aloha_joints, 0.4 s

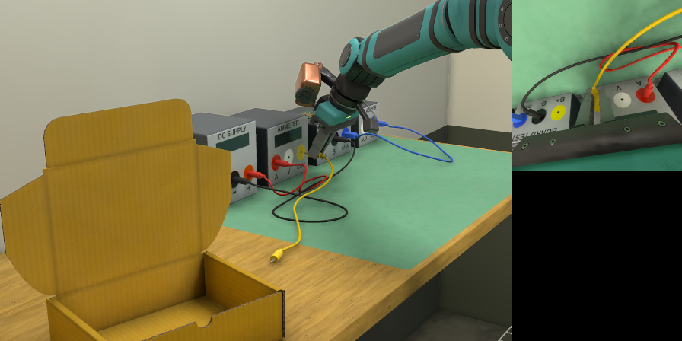R joints 25 4 106 23 48 -46, 722 -230 907, 49 8 -87, -17 99 0, 10. Base. Camera -362 971 1340, 70 -66 -28, -69 -72 -2
[0.433, 0.063, 1.842, 0.397, 0.842, -0.807, 0.09, 0.000, 0.000, 0.000]

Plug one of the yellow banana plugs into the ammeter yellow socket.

[0.427, 0.076, 1.825, 0.399, 0.845, -0.808, 0.00, 0.000, 0.000, 0.000]
